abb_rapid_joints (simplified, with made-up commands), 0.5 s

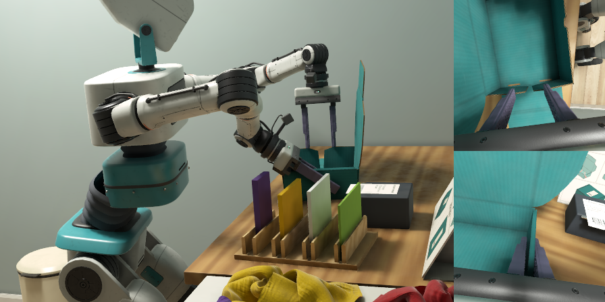R joints 104 15 -120 117 36 -79 118, 538 -43 35, 81 1 -59, 1 -100 0, 13. L joints 84 44 -68 90 90 -102 -43, 503 220 90, 1 -12 -99, -100 0 -1, 63. Torso joints 208. Base. Camera 558 -1783 552, -16 96 -23, 99 14 -8
T_ROB_R: MoveAbsJ [103.7,15.2,-120.1,116.8,36.0,-78.5,118.1], v10, fine, tool0;
T_ROB_R: g_MoveTo 13.2;
T_ROB_L: MoveAbsJ [84.3,43.7,-68.5,90.5,90.4,-102.2,-43.4], v10, fine, tool0;
T_ROB_L: g_MoveTo 63.2;
Set_torso [207.6];
Set_base [0.0,0.0,0.0];

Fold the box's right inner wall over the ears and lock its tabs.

T_ROB_R: MoveAbsJ [104.0,15.7,-119.9,115.5,35.7,-77.4,116.9], v30, fine, tool0;
T_ROB_R: g_MoveTo 8.1;
T_ROB_L: MoveAbsJ [82.8,44.0,-69.0,90.7,89.9,-101.0,-43.2], v30, fine, tool0;
T_ROB_L: g_MoveTo 43.9;
Set_torso [206.8];
Set_base [0.3,0.1,0.0];
